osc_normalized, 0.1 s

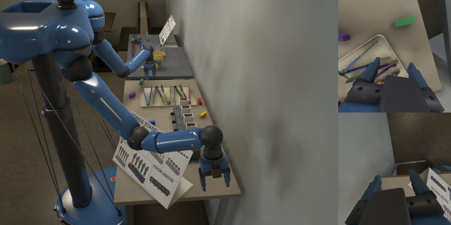R 591 -550 256, 18 -12 -98, -98 -1 -18, 79. L 401 636 105, 6 -1 -100, 65 76 4, 79. Base. Camera 328 -1095 992, 11 81 -58, 99 -11 4

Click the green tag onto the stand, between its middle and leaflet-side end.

[0.000, 0.000, 0.000, 0.000, 0.000, 0.000, -0.68, -0.074, 0.098, -0.042, -0.002, 0.019, 0.111, -0.68, 0.000, 0.000, 0.000]
